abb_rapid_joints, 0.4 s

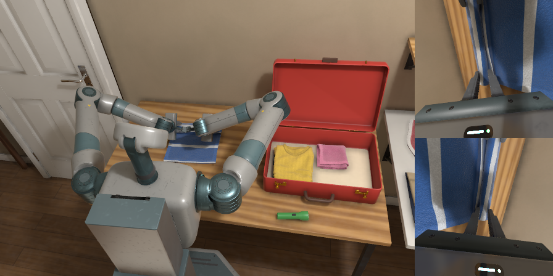R joints 96 25 -116 119 38 -78 20, 667 -87 798, 70 -2 -71, 71 -2 70, 24. L joints 100 25 -121 120 37 -72 21, 667 95 799, 70 -1 -71, -71 2 -70, 24. Torso joints 574. Base. Camera -578 -393 2050, 67 19 -72, 15 -98 -11
T_ROB_R: MoveAbsJ [96.4,24.6,-115.9,118.7,37.8,-77.9,20.3], vmax, fine, tool0;
T_ROB_R: g_MoveTo 23.9;
T_ROB_L: MoveAbsJ [100.4,25.2,-120.9,119.7,37.5,-72.1,21.2], vmax, fine, tool0;
T_ROB_L: g_MoveTo 24.3;
Set_torso [574.0];
Set_base [0.0,0.0,0.0];

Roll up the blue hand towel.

T_ROB_R: MoveAbsJ [101.5,25.0,-111.8,109.4,64.4,-70.3,3.3], vmax, fine, tool0;
T_ROB_R: g_MoveTo 27.9;
T_ROB_L: MoveAbsJ [106.1,25.0,-118.1,110.3,66.2,-63.6,2.3], vmax, fine, tool0;
T_ROB_L: g_MoveTo 28.3;
